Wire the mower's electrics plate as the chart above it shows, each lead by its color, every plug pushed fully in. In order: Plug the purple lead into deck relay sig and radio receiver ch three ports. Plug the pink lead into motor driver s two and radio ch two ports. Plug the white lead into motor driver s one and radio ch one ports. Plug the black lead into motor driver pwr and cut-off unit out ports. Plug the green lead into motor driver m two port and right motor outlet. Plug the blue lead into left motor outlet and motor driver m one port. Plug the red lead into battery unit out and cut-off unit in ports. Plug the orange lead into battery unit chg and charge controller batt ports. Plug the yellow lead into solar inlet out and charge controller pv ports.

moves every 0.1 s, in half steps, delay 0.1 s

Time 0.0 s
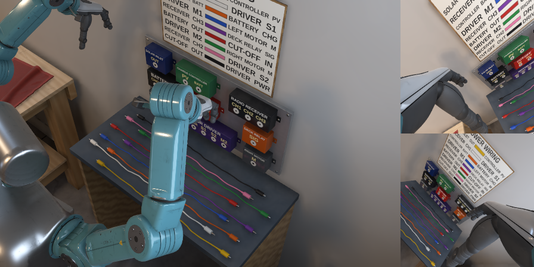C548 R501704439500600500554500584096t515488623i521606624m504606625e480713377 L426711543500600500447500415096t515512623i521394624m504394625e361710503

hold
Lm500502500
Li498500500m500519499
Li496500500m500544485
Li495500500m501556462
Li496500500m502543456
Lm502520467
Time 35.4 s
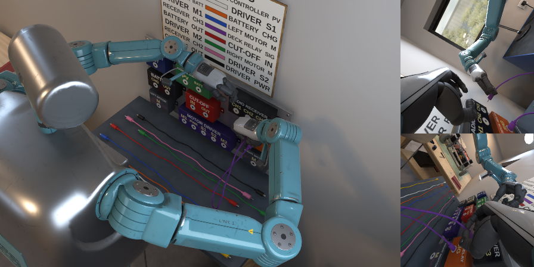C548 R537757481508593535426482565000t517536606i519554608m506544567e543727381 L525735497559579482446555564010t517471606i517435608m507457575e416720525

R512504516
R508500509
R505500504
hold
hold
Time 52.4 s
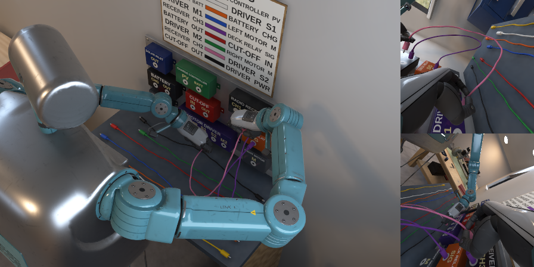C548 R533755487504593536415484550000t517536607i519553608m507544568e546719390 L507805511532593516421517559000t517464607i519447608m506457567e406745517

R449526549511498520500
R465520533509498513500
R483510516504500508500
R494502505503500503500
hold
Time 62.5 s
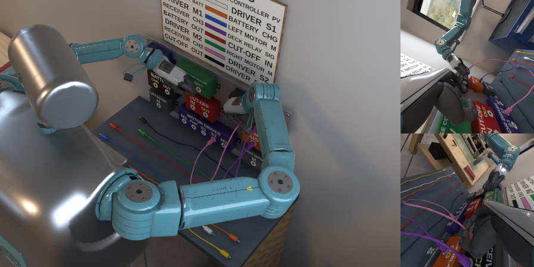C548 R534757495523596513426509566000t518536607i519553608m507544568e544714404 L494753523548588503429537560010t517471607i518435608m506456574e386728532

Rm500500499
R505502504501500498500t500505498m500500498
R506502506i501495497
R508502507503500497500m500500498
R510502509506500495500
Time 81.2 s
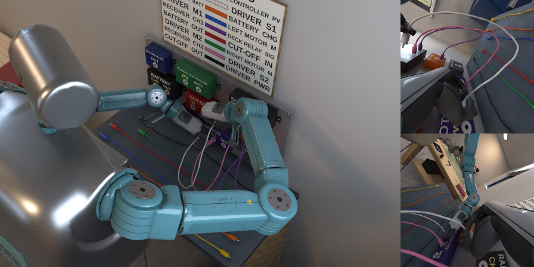C548 R515759496508594534417487555000t518537606i519553608m507544565e544722399 L503804524535592520420518558008t518470607i518437607m506457570e401753512

R510494495486516483500 L471444491498500499500i500501500m500500504
R511496504489512488500 L468430503496500499500i500501500
R514498510492508491500 L468418515494502498500
R516500515495504494500 L468414523494502498500
R514502515499502497500 L467414525494502498500e468464534
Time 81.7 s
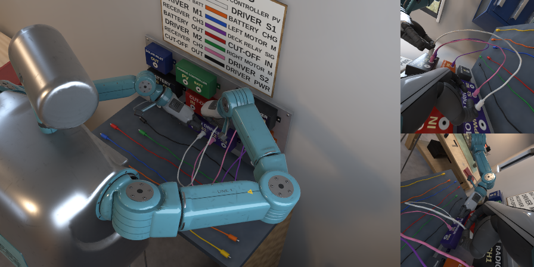C548 R519758494527594520425507566000t518537606i519553608m507544565e544715403 L496787523536592518421520558010t518471607i517435608m506457574e392750518

R512502514 L467412525495502496500
R511502512 L468414523495502496500
R508500509500500500500 L470424522494500498500
R506500506 L475436520496500499500
R503500505 L484458512
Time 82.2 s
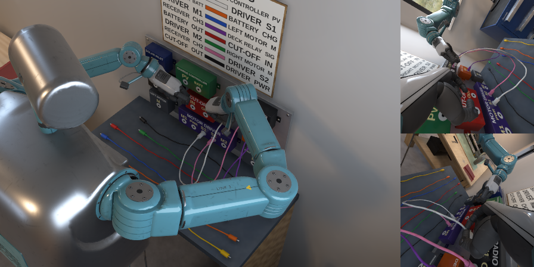C548 R522758498528594519426509567000t518537606i519553608m507544565e544715406 L488765529539591513422524558010t518471607i517435608m506457574e384741525

R501500503 L492480506
L497494503498500499500
R502500501
hold
hold
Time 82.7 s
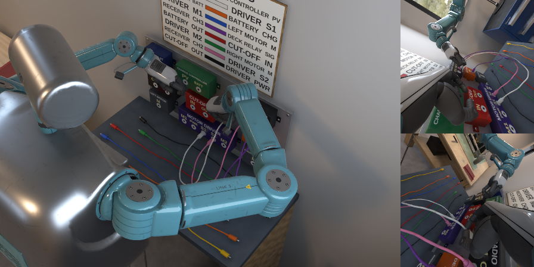C548 R523758499528594519426509567000t518537606i519553608m507544565e543715406 L485759531539591512422526557010t518471607i517435608m506457574e382739527

hold
R501500503497502501500
R505498506497504503500
R508496509494504505500
R510496509494504505500
R508496509497504503500
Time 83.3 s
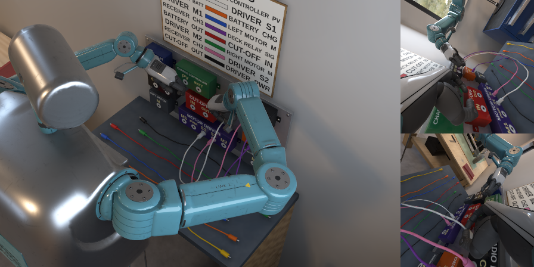C548 R523758499527595516427509568000t518537606i519553608m507544565e543715408 L485759531539591512422526557010t518471607i517435608m506457574e382739527

R508498509497502501500
R508500509
R508500509
R506500506
R507500504
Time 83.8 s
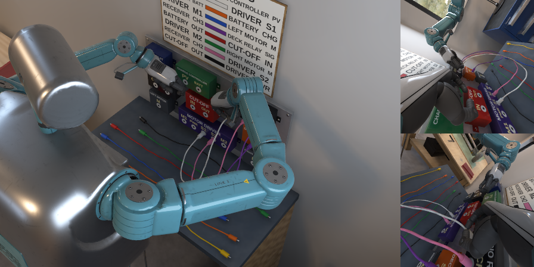C548 R525758502525596513428509569000t518536606i519553608m507544565e542715411 L485759531539591512422526557010t518471607i517435608m506457574e382739527

R505500504
hold
hold
hold
R503500503503502499500
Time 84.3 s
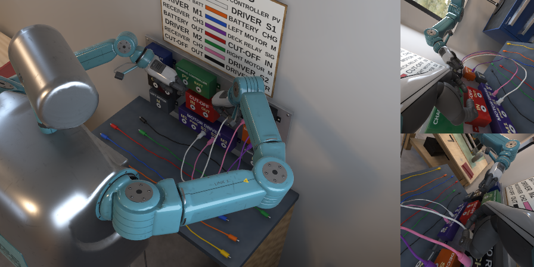C548 R526758502525596513428509569000t518536606i519553608m507544565e542715411 L485759531539591512422526557010t518471607i517435608m506457574e382739527

R505502506
R508504507505502497500
R510502509506502495500
R514502510506502495500
R517500514
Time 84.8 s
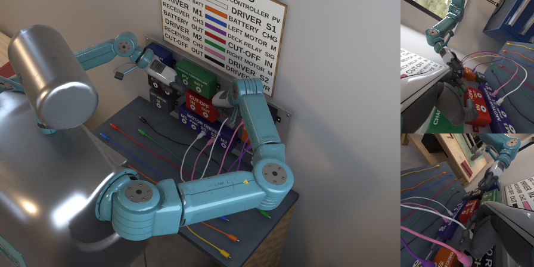C548 R527758503528595516429509570000t518536606i519553608m507544565e542715411 L485759531539591512422526557010t518471607i517435608m506457574e382739527

R519500514
R519498514
R521498515
hold
R514500510
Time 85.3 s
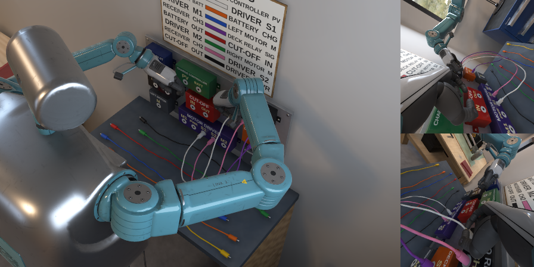C548 R527758504528595517429509570000t518536605i520553608m507544565e542715412 L485758530539591512422526557010t518471607i517435608m506457574e382739527

R508500507
R506500506
R506500506
R506500506
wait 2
Rt500504499 L491516508504502499500
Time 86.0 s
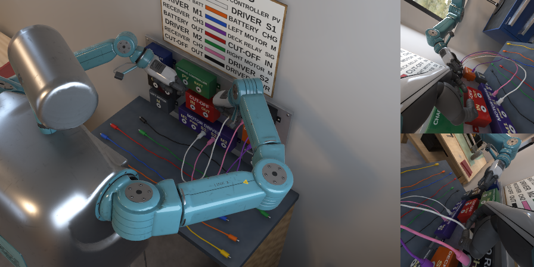C548 R527758504528594517429508570000t518536606i520553608m507544565e542716411 L485759531539591512422526557010t518471607i517435608m506457574e382739527

Rt500501500i500501499m500500502 L478534516511502499500
R505498506t500496502i499508500m500500506 L458558527520502498500
R503494503t499493502i498512500m500498508 L443578537525504495500
R499482497t499493502i498512501m500499507 L434590543529504494500
R493474489t499495501i498509501m499500504 L432594544531504493500
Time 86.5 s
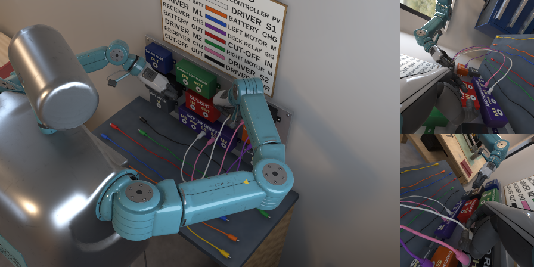C548 R527758504528594517429508570003t518533607i519558607m507543570e542715411 L477770536541588523424519562010t518471607i517435608m506457574e373742525

R490474478500502500500t500499499i499502500e509480484 L431594541531504493500
R492476472502504501500m500501501 L431592541531504493500
R499478464504508501500 L431592541531504495500
R503480455505512504500i500499500 L433592542531502495500
R510484447507518504500 L435590541531504495500
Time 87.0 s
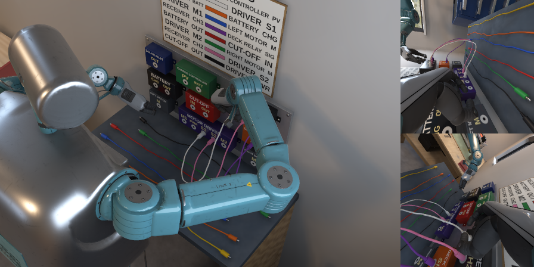C548 R526751498529594518432507573010t517529607i517565608m506543574e545712405 L458794548547576545427505568010t518471607i517435608m506457574e355747517

R515490440509520505500 L439588540529504494500
R518494436508524507500 L460574542525502495500
R521498438508526507500 L483556541518502497500
R523506440508526507500 L508536540
R523514444506526506500 L524524537
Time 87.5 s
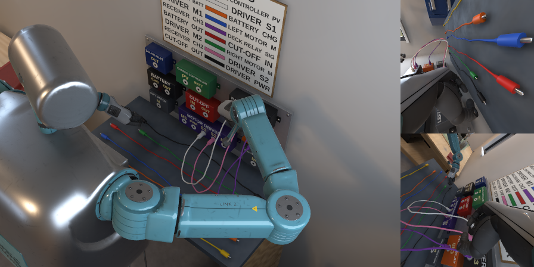C548 R530748482528594520448498585010t518529606i517565608m507544574e547712385 L446815559552562559429493570010t518471607i517435608m506457574e354755508

R524518449506528506500 L529514534
R525524453506530506500 L526512531
R524530457505532506500 L523510526
R524536463505530506500 L519512520
R524542470503530505500 L512514514
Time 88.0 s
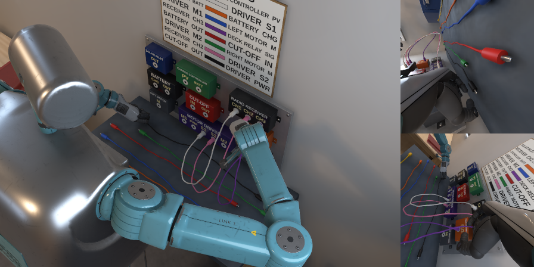C548 R537754469528594518473490596010t518529606i517565608m507544574e545712367 L452819568552561560429492570010t518471607i517435608m506457574e367758510

R525546474503532505500 L506516506
R523548480501532504500 L497512497
R521550486499530504500 L488508486
R519552491499530504500 L478504476
R519552493497532503500 L475500471e453498490
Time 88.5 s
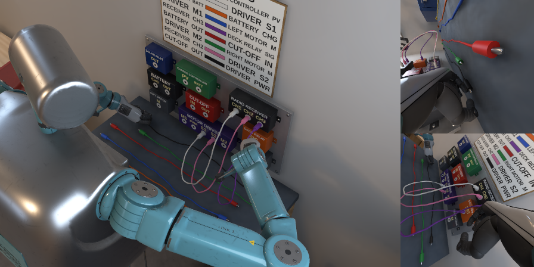C548 R543766462528595512501488599010t518529606i517565608m507544574e543716362 L453823569552561560429492570010t518471607i517435608m506457574e371759510

R520552496497532501500 L479496475
R519554500496532499500e500528527 L486492483
R518552503494532498500 L495486494495498503500
R517548507494530498500 L501478503487494509500
R514546509494530498500 L503476503474488515500
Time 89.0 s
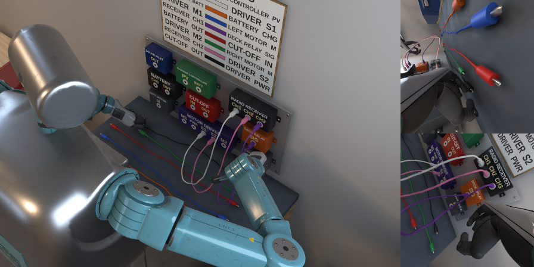C548 R548780461529596500531491595010t518529606i517565608m507544574e543723368 L448821563551562559429492569010t518471607i517435608m506457574e362757509

R512542508494530498500 L502478501462482522500
R512538510493528496500 L500480500454478526500
R510534509491526495500 L498482499452476527500
R509532511493526496500 L498484499452474527500
R507534511493524496500 L498484499454474528500
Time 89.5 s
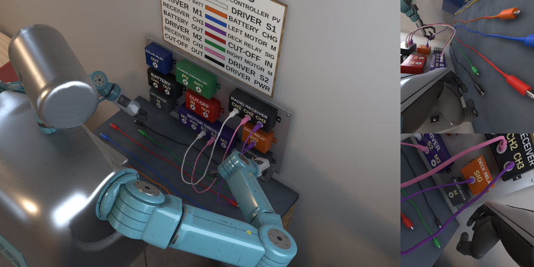C548 R552791463529595487554495584010t518529606i517565608m507544574e541733379 L448816563528587540419499558010t518471607i517435608m506457574e365749518

R507538513493520496500 L498486499459472523500
R505544512495514496500e488522538 L501490498467468519500
R502552513497510497500e488522532 L499496496481458513500
R500554515 L499498496498450508500
R495552515 L499500491508444502500e453492498
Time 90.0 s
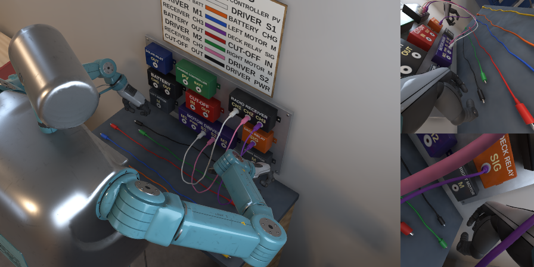C548 R553802466529593477568497574010t518529606i517565608m507544574e538740389 L446814562503599514405498532010t518471607i517435608m506457574e371745523

R490544518 L501500490513442500500e458496493
R486534519 L502502488513442500500e471512485
R484524518 L503502490513442500500e485528474
R484514518 L502500494515442500500
R483508516 L501500496515442500500
